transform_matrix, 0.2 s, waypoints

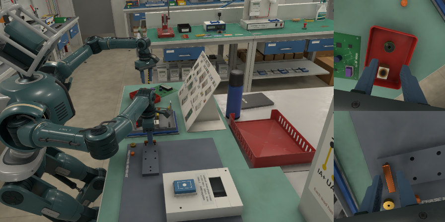R 475 -132 54, 0 0 -100, -11 -99 0, 25. L 518 310 140, 0 -1 -100, -89 -46 1, 38. Base. Camera 418 -1020 710, 13 85 -51, 98 -18 -5
right matrix: 0.994 -0.112 0.003 0.475 -0.112 -0.994 0.002 -0.132 0.003 -0.003 -1.000 0.054; gripper: 0.025
left matrix: 0.463 -0.887 -0.003 0.518 -0.887 -0.463 -0.007 0.310 0.005 0.006 -1.000 0.140; gripper: 0.038
base: 0.000 0.000 0.000

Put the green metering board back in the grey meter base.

right matrix: 0.994 -0.112 0.005 0.475 -0.112 -0.994 0.004 -0.132 0.004 -0.004 -1.000 0.044
